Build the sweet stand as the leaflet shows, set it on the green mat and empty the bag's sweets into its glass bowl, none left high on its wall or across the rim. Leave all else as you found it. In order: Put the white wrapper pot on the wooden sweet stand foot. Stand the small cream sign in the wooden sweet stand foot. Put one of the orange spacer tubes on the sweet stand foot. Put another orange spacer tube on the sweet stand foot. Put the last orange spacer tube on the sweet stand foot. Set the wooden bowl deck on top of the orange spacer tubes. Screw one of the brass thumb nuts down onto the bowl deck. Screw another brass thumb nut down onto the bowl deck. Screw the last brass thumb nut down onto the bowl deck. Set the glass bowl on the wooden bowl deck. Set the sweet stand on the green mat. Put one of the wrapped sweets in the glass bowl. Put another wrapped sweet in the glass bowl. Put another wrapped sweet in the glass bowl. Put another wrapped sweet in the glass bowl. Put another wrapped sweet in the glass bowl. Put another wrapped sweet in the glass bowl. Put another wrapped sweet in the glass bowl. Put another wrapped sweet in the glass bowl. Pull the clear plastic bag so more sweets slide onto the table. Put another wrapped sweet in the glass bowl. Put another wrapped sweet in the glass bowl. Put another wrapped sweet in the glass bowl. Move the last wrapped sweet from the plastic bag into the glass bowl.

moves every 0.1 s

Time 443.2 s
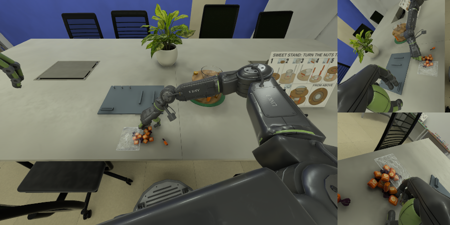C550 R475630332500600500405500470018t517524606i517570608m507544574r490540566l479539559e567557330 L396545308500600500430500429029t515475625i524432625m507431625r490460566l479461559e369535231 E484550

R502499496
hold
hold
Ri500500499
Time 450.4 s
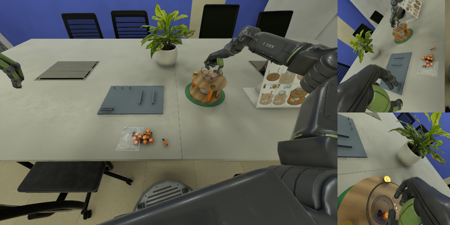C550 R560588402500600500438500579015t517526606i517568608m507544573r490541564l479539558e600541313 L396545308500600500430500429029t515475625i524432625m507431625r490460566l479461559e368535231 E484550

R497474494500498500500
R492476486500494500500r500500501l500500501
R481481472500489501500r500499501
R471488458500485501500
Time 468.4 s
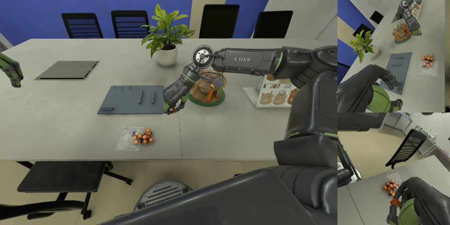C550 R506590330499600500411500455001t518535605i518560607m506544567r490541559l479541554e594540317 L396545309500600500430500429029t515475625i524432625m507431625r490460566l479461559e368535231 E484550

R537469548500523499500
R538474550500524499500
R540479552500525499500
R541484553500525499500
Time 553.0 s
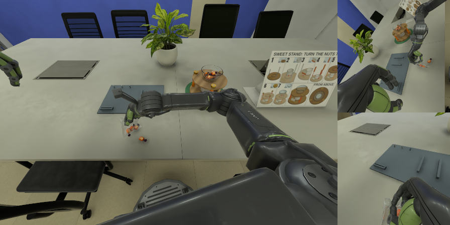C550 R450607327443576469478522595000t517534606i520547606m507545563r490543556l478542551e558580328 L396544309500600500430500429029t515475625i524432625m507431625r490460566l479461559e369534231 E484550

R511485505493500515500
R512486505493501515500
R511487505492500515500
R511490505492500514500
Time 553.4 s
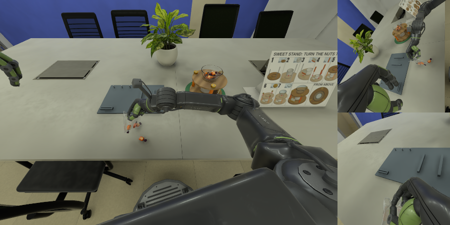C550 R453601329428558462473527592000t517534606i520547606m507545563r490543556l478542551e570584324 L396544309500600500430500429029t515475625i524432625m507431625r490460566l479461559e369534231 E484550

R513492506492500514500
R513494506493500515500
R512495506493500514500
R508496503495500509500
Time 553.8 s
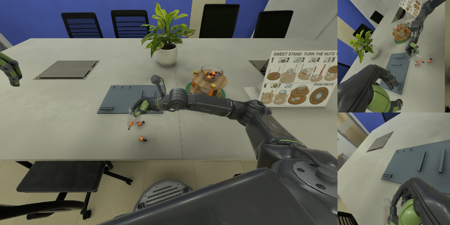C550 R458598331418537456467531589000t517535606i520547606m507545563r490543556l478542551e580587319 L396544309500600500430500429029t515475625i524432625m507431625r490460566l479461559e369534231 E484550

R504497501
hold
hold
hold
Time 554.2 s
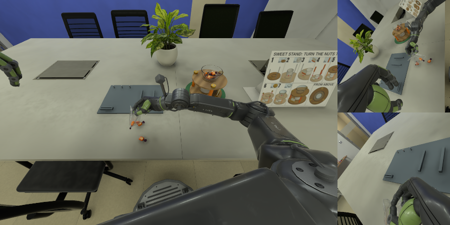C550 R458597332417534456466532588000t517535606i520547606m507545563r490543556l478542551e581588318 L396544309500600500430500429029t515475625i524432625m507431625r490460566l479461559e369534231 E484550

hold
hold
hold
R501511499
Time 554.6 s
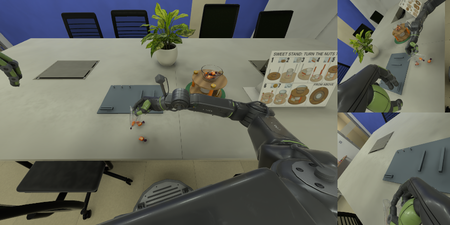C550 R458597331417534456466532588000t517535606i520547606m507545563r490543556l478542551e581588318 L396544309500600500430500429029t515475625i524432625m507431625r490460566l479461559e369534231 E484550

R501520499
R501505499
R501486500
R501495499
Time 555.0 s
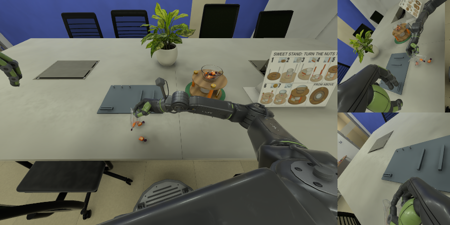C550 R458599332417534456466532588000t517535606i520547606m507545563r490543556l478542551e581589317 L396544309500600500430500429029t515475625i524432625m507431625r490460566l479461559e369534231 E484550

R501512499
R501503499
R501484500
R501482499
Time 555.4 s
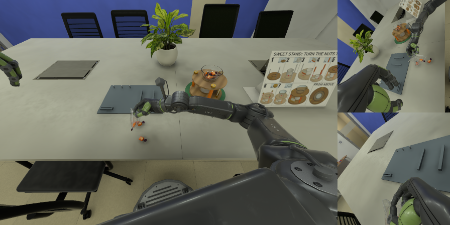C550 R458599332417534456466532588000t517535606i520547606m507545563r490543556l478542551e581589317 L396544309500600500430500429029t515475625i524432625m507431625r490460566l479461559e369534231 E484550

hold
hold
hold
hold
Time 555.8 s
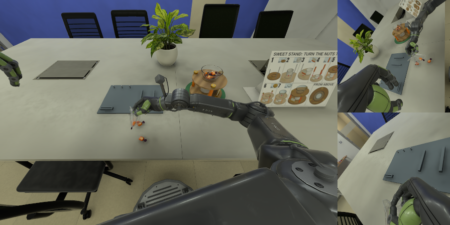C550 R458597331417534456466532588000t517535606i520547606m507545563r490543556l478542551e581588318 L396544309500600500430500429029t515475625i524432625m507431625r490460566l479461559e369534231 E484550

R501492500
R501484500
R501480500
R501481499
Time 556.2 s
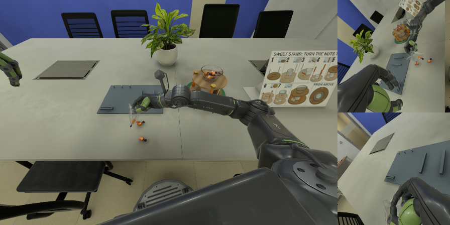C550 R458592332417534456466532588000t517535606i520547606m507545563r490543556l478542551e581586319 L396544309500600500430500429029t515475625i524432625m507431625r490460566l479461559e369534231 E484550

R501483499
R501485499
R501491499
hold
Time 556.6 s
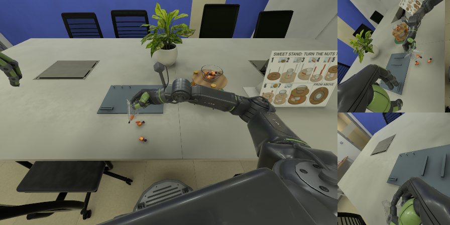C550 R458587331417534456466532588000t517535606i520547606m507545563r490543556l478542551e580583321 L396544309500600500430500429029t515475625i524432625m507431625r490460566l479461559e369534231 E484550

hold
hold
hold
R491504499503496497500
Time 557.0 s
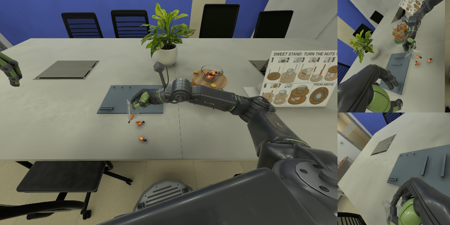C550 R458587331417534456466532588000t517535606i520547606m507545563r490543556l478542551e580583321 L396544309500600500430500429029t515475625i524432625m507431625r490460566l479461559e369534231 E484550

R480508499505491493500
R473510498507488490500
R471511498508487489500
R470512496508488490500
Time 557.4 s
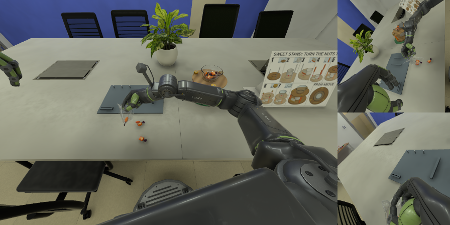C550 R448592331430549447456529585000t517535606i520547606m507545563r490543556l478542551e567580326 L396544309500600500430500429029t515475625i524432625m507431625r490460566l479461559e369534231 E484550

R472512494508489491500
R472512493508489492500
R472511493509488492500
R471511493510488491500
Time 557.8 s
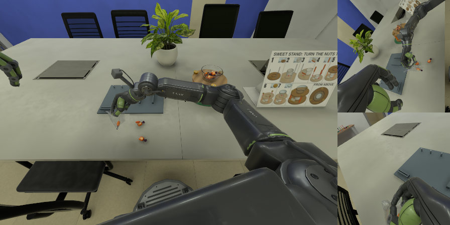C550 R436598328448563443445525579000t517535606i520547606m507545563r490543556l478542551e551576329 L396544308500600500430500429029t515475625i524432625m507431625r490460566l479461559e369534231 E484550

R473512492510488492500
R478515489511490492500
R486519485512491491500
R495521482516492490500
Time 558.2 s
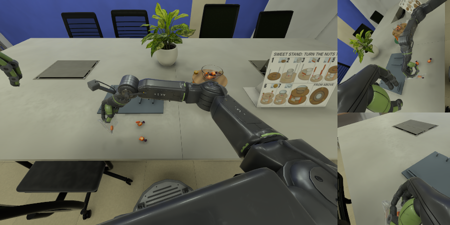C550 R427606324466578447435521573000t517534606i520547606m507545563r490543556l478542551e537572329 L396544308500600500430500429029t515475625i524432625m507431625r490460566l479461559e369534231 E484550

R502523480519492489500
R504523480520494489500
R504524481520495489500
R502525483522497488500
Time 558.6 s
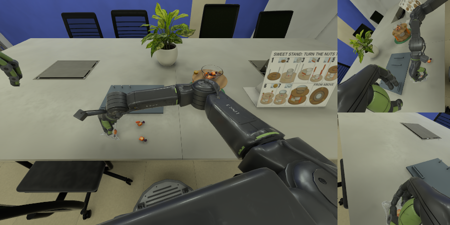C550 R428617317485594470431511572000t517534606i520547606m507545563r490543556l478542551e529569328 L396544308500600500430500429029t515475625i524432625m507431625r490460566l479461559e369534231 E484550

R501525485523499488500e469502489
R501521487520500490500e473513487
R502516490514500493500e481517488
R502508495507500497500e490510493
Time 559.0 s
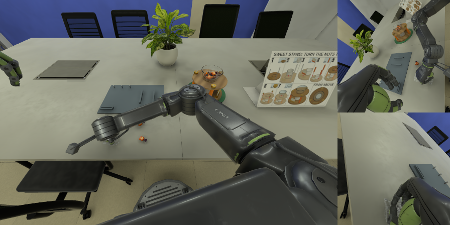C550 R429627313499600498431501573000t517535606i520547606m507545563r490543556l478542551e519572323 L396544309500600500430500429029t515475625i524432625m507431625r490460566l479461559e369534232 E484550

Re496504497
hold
R501499499500500500500
hold
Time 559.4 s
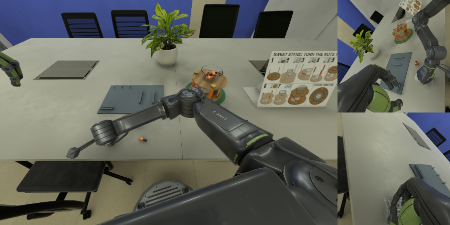C550 R429628312500600500431500573000t517535606i520547606m507545563r490543556l478542551e519573323 L396544309500600500430500429029t515475625i524432625m507431625r490460566l479461559e369534231 E484550

hold
hold
hold
hold
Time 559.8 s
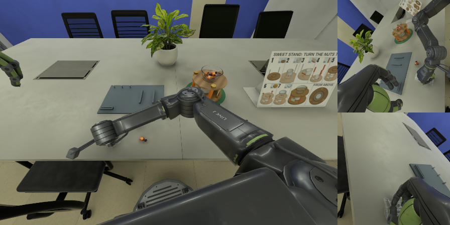C550 R429628312500600500431500573000t517535606i520547606m507545563r490543556l478542551e519573323 L396544309500600500430500429029t515475625i524432625m507431625r490460566l479461559e369534231 E484550

hold
hold
Rt502506496i502492494
Rt501501498i500501498m500500502r500499502l500499501
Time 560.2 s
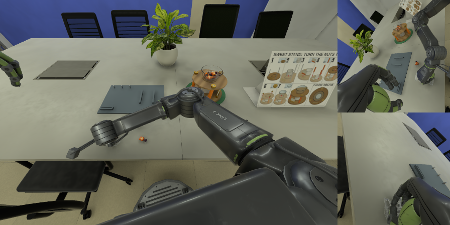C550 R429628312500600500431500573000t517534606i520547606m507545563r490543556l478542551e519573323 L396544309500600500430500429029t515475625i524432625m507431625r490460566l479461559e369534231 E484550

Rt500493500i498516501m500499504r500498506l501498505
Rt500489500i498519501m500500507r500498509l501497506
Ri497520502m500499506l501499507
Rt499493501i498512501m499500506
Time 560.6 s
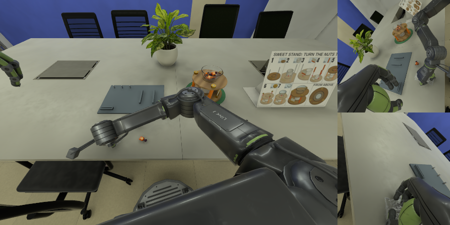C550 R429628312500600500431500573012t517527606i518563607m507544568r490540563l479539556e519573323 L396544309500600500430500429029t515475625i524432625m507431625r490460566l479461559e369534231 E484550

Rm499500505r500500502l500500502
Rl500500501
R501496500m500500502
R501488500
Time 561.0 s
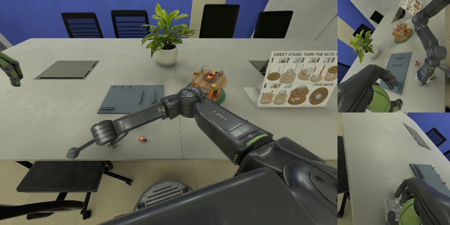C550 R429627312500600500431500573020t516522607i517571608m506544574r490540566l479539560e519573323 L396544309500600500430500429029t515475625i524432625m507431625r490460566l479461559e369534231 E484550

R501480500
R501477499500501500500
R505477499500506500500
R518480501500516500500
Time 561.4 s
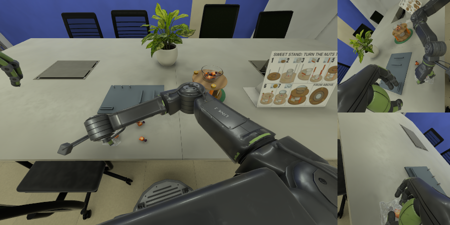C550 R430619312500600500434500575020t516522607i517571608m506544574r490540566l479539560e518568324 L396544309500600500430500429029t515475625i524432625m507431625r490460566l479461559e369534231 E484550

R530485502500525499500
R537493503500531499500
R540500502500535499500
R540505502500536499500e500501500
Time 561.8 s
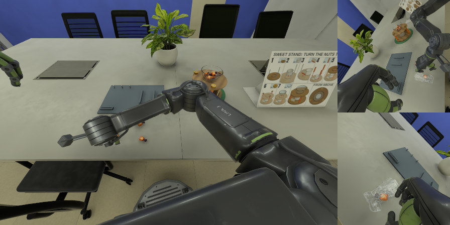C550 R444616314500600500472500596020t516522607i517571608m506544574r490540566l479539560e520568325 L396544309500600500430500429029t515475625i524432625m507431625r490460566l479461559e369534231 E484550

R539507502501536499500e501494502
R539508503501535499500e501497501
R538508503500533499500e505500502
R534509502500527499500e505494503
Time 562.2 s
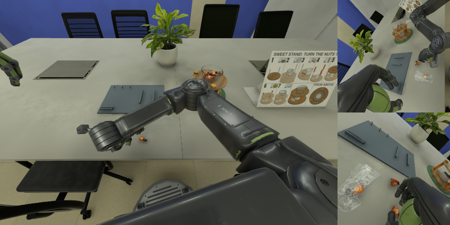C550 R460619315499600500522500598020t516522607i517571608m506544574r490540566l479539560e522567326 L396544309500600500430500429029t515475625i524432625m507431625r490460566l479461559e369534232 E484550

R526508502500519499500e504491503
R514504500500510499500
R505501500
hold
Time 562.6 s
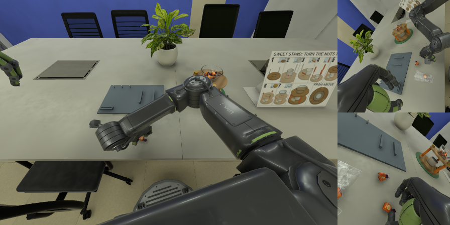C550 R467621315500600501539499592020t516522607i517571608m506544574r490540566l479539560e523565327 L396544309500600500430500429029t515475625i524432625m507431625r490460566l479461559e369534232 E484550

hold
R500509499500493500500t500501499i500499500e500493501
R500518498500488500500t501505499i501496499m500500499r500500499l500500499e501489502
R501520499500491500500t500502499i500498499m500500499r499500500e498492500
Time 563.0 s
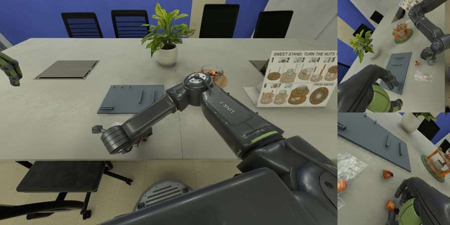C550 R467626315501600501529499596017t517525606i517569607m506544574r490540565l479539559e523563327 L396544309500600500430500429029t515475625i524432625m507431625r490460566l479461559e369534232 E484550

R501517500t501505499i501495499m500500498r500500498l500500498e497498499
R501509500t500499501i500501501m500500501r500500501l500500501e498502499
R501502499t500499501
hold
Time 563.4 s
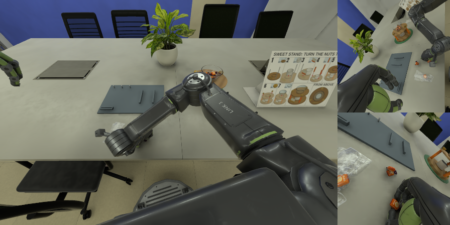C550 R466630315500600501528499596015t517526606i518568607m506544574r490540566l478539560e523562327 L396544309500600500430500429029t515475625i524432625m507431625r490460566l479461559e369534232 E484550

Rt500498500
Rt501504500i500496501
hold
hold
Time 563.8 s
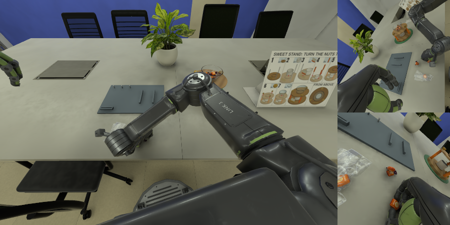C550 R466630315500600501528499596011t517529606i518565607m506544574r490540566l478539560e523562327 L396544309500600500430500429029t515475625i524432625m507431625r490460566l479461559e369534232 E484550

R501501499t500503500i500496501
Ri500496500
Rt500502500i500496501
Rt500498500i500499500
